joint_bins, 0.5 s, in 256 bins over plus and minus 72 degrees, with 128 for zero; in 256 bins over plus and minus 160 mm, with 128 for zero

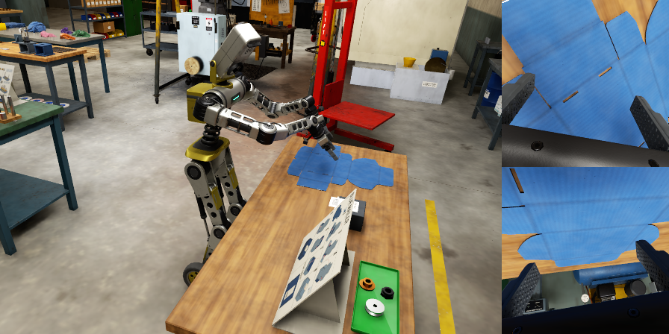R joints 74 -2 -82 62 -141 63 56, 620 94 102, 65 18 -74, -26 97 0, 110. L joints 33 41 -23 107 40 -94 79, 517 286 100, 47 0 -88, 68 -64 36, 110. Torso joints 447. Base. Camera 766 -1634 887, -29 84 -47, 94 34 4

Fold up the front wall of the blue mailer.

126 126 127 121 128 123 126 162 128 126 126 123 126 132 126 129 128 128 128 128
